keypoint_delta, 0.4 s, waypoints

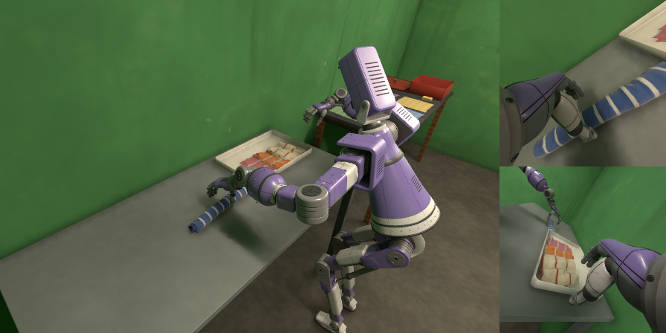R 393 714 1542, -39 90 -20, -79 -44 -42, 73, tips 15 3 125, 21 90 126, 4 91 125, -12 91 122. L -76 803 954, -10 99 7, 80 12 -59, 79, tips 15 0 124, 21 -94 125, 4 -94 125, -12 -95 122. Base. Camera 1702, 3 56 83, 100 -5 0

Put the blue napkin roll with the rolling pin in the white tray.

R500500500503502502496498498t500500500i500500500m500499500r500500500 L497511501499499500506502495t500499500i500501500m500501500r500502500 B500500500
